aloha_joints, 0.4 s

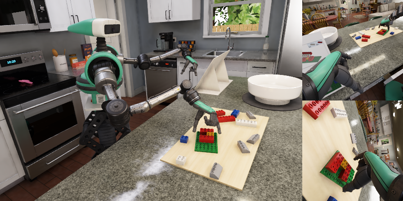R joints 12 63 -3 105 23 -86 28, 457 -534 982, -19 -41 -89, 91 -43 0, 66, tips 15 -8 124, 15 102 125, 6 43 74, -10 40 66, -21 39 59. L joints 75 16 -32 45 82 -92 -24, 602 94 1082, -38 -31 -87, -62 79 -1, 72, tips 15 12 123, 16 -106 124, 6 -43 75, -10 -40 67, -21 -39 59. Torso joints 311. Base. Camera 90 -1308 1468, 15 92 -36, 98 -18 -7
[1.303, 0.273, -0.565, 0.779, 1.429, -1.599, -0.412, 0.75, 0.015, 0.012, 0.123, 0.016, -0.106, 0.124, 0.006, -0.043, 0.075, -0.010, -0.040, 0.067, -0.021, -0.039, 0.059, 0.201, 1.097, -0.045, 1.837, 0.410, -1.502, 0.486, 0.69, 0.015, -0.008, 0.124, 0.015, 0.102, 0.125, 0.006, 0.043, 0.074, -0.010, 0.040, 0.066, -0.021, 0.039, 0.059, 0.311, 0.000, 0.000, 0.000]

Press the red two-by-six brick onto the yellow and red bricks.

[1.301, 0.275, -0.564, 0.784, 1.429, -1.599, -0.409, 0.75, 0.015, 0.012, 0.123, 0.016, -0.106, 0.124, 0.006, -0.043, 0.075, -0.010, -0.040, 0.066, -0.022, -0.038, 0.060, 0.564, 0.928, -0.261, 1.710, 0.392, -1.538, 0.368, 0.75, 0.016, -0.013, 0.123, 0.016, 0.105, 0.124, 0.006, 0.043, 0.074, -0.010, 0.041, 0.065, -0.021, 0.039, 0.059, 0.311, 0.000, 0.000, 0.000]
